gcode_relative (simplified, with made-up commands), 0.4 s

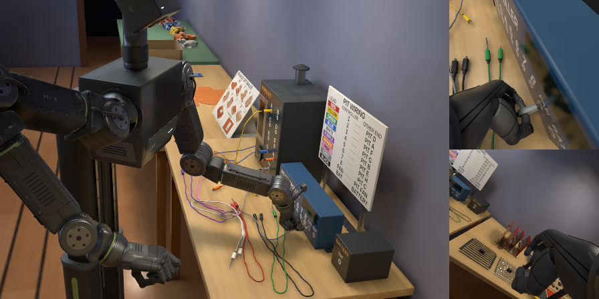R 299 -402 345, 31 14 -94, 85 40 34, 13, tips 14 22 91, 14 58 91, 6 37 62, -9 34 56, -18 33 50. L 500 347 36, 69 -20 -69, 39 -70 60, 1, tips 14 -29 90, 15 -48 91, 5 -38 52, -8 -36 47, -18 -35 43. Base. Camera 607 -1106 994, -24 87 -42, 95 29 5

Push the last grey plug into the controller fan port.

T1 G91 G1 X-0.4 Y-0.1 Z0.1 A0.0 B0.0 C0.0 S13.3
T2 G91 G1 X2.4 Y0.9 Z1.2 A-6.7 B-4.3 C0.4 S0.0
